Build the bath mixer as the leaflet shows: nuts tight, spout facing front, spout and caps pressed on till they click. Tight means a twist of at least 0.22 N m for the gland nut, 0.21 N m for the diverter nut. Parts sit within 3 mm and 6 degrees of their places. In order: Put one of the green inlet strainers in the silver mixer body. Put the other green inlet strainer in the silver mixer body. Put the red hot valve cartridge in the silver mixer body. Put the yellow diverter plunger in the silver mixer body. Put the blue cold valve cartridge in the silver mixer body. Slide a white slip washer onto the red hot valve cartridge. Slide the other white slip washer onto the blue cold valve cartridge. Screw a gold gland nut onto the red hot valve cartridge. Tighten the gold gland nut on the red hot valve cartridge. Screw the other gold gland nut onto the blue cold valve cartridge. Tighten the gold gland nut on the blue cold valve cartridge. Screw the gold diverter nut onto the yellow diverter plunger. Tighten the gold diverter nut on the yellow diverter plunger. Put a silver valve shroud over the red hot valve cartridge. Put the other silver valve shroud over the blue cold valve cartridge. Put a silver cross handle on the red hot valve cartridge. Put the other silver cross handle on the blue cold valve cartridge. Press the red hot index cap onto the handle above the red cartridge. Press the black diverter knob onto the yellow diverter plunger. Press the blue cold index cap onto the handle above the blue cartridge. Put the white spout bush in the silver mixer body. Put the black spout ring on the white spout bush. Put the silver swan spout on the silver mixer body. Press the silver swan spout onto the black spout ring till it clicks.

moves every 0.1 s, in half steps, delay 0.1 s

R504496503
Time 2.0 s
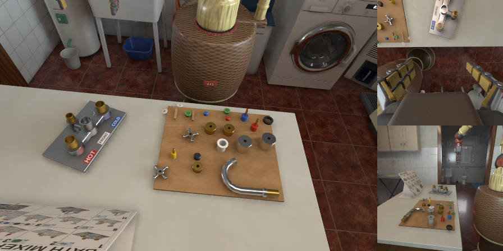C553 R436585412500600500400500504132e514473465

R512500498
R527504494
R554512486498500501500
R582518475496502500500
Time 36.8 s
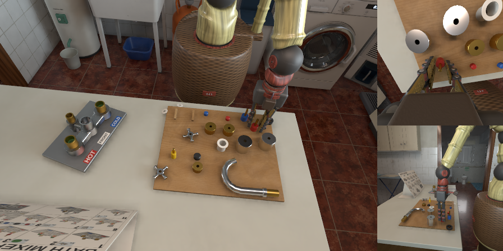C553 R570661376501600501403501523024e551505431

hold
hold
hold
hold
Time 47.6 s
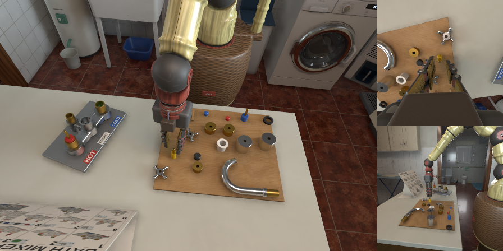C553 R498651344501600501403501523028e518510418

R500536500
R499530503
R500520504
R502508504
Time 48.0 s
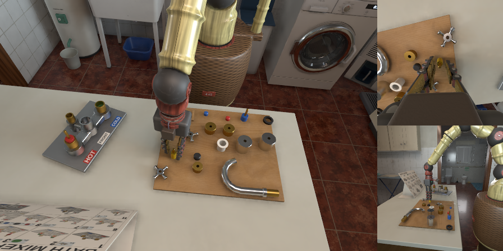C553 R498659344501600501403501523028e517514414

hold
hold
R500496500498500501479
hold
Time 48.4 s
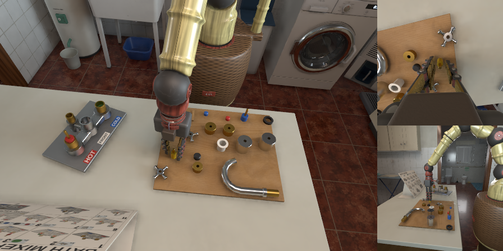C553 R498660344501600501403501523028e517515414

hold
hold
hold
hold
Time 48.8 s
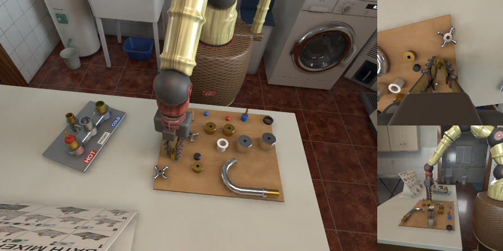C553 R498660344501600500403500523015e517515414

hold
hold
hold
hold
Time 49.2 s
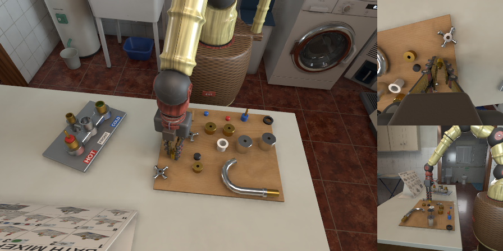C553 R498660344501600500403500523014e517515414

R497482504
R491466505
R471452509
R444450519
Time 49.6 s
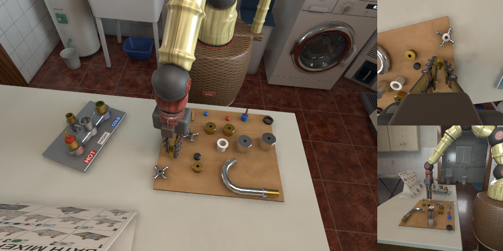C553 R496655344500600500403500523014e517513416

R413456529
R389462534
R377466538
R375466539
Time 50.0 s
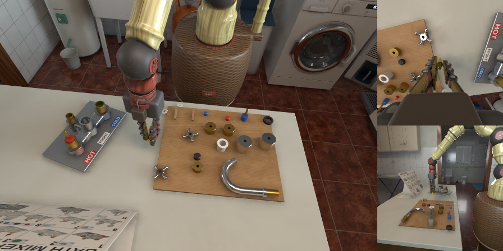C553 R476646350501600500403501523014e510509422

R377466538
R377464538
R378464540
R378466540
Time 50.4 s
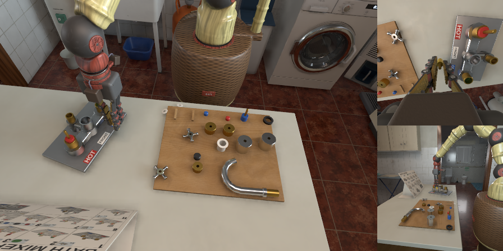C553 R449639358501600500403502523014e499509427

R382466538
R387468535
R401470532
R419478526
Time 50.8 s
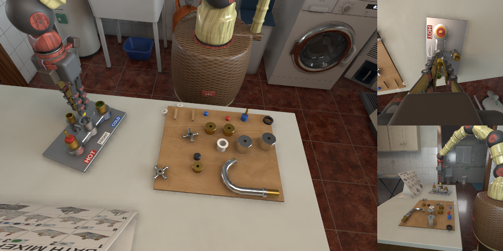C553 R423633365502600500403501523014e488511430

R444498519
R466516512
R485524506
R496518502
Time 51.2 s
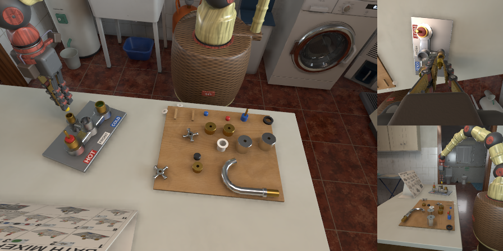C553 R412633369501600500403501523014e481515431

R502510504
hold
R504496503
hold
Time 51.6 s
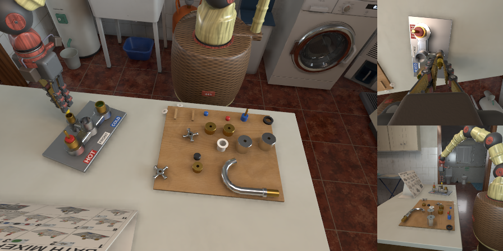C553 R412636369500600500403500523014e480516430

hold
hold
hold
R504496503
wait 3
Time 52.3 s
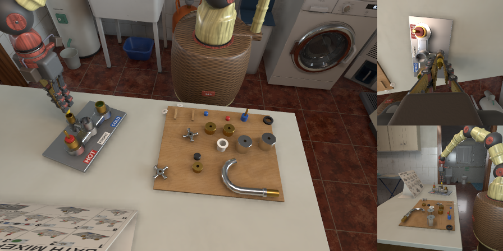C553 R412636369501600500403500523014e480516430

R503498501
R503502501
R501506502501500497500
R501508502
R501508502
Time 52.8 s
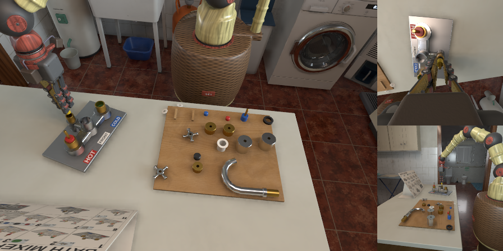C553 R412637369501600501403501523014e479517429

R502508504
R504506503
R504506503
R501506502
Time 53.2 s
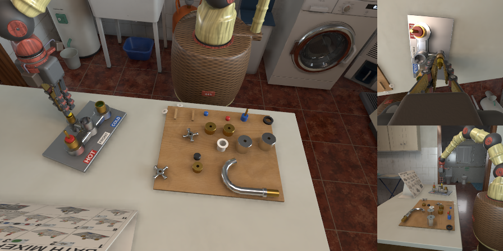C553 R412640369502600501403502523014e478518429

R501508502
R504508503
R504508503
R504510503
